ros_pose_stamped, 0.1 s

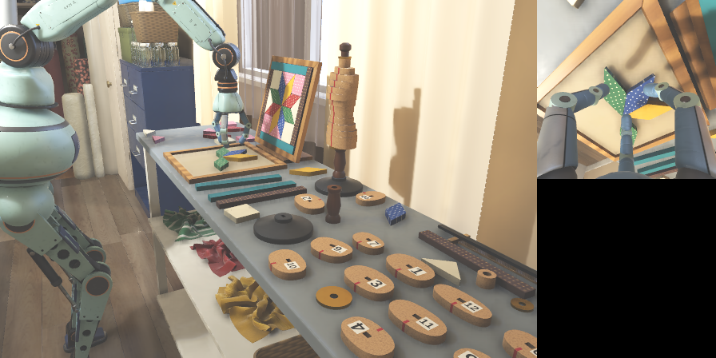R 496 -274 52, 0 0 -100, 40 -92 0, 56, tips 0 -36 147, 32 18 147, -31 18 147. Base. Camera 25 -1521 394, 41 85 -33, 90 -44 -1
pose: {position: {x: 0.4962, y: -0.2735, z: 0.0523}, orientation: {x: 0.979, y: 0.204, z: -0.001, w: 0.002}}
gripper: {position: 0.0564}
thumb: {thumb_x: 0.0000, thumb_y: -0.0361, thumb_z: 0.1467}
index: {index_x: 0.0316, index_y: 0.0179, index_z: 0.1468}
middle: {middle_x: -0.0313, middle_y: 0.0181, middle_z: 0.1466}
base: {forward: 0.0000, left: 0.0000, turn_left: 0.000}

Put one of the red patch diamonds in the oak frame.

pose: {position: {x: 0.4969, y: -0.2217, z: 0.0591}, orientation: {x: 0.979, y: 0.206, z: -0.001, w: 0.002}}
gripper: {position: 0.0566}
thumb: {thumb_x: 0.0000, thumb_y: -0.0363, thumb_z: 0.1467}
index: {index_x: 0.0318, index_y: 0.0179, index_z: 0.1468}
middle: {middle_x: -0.0310, middle_y: 0.0178, middle_z: 0.1465}
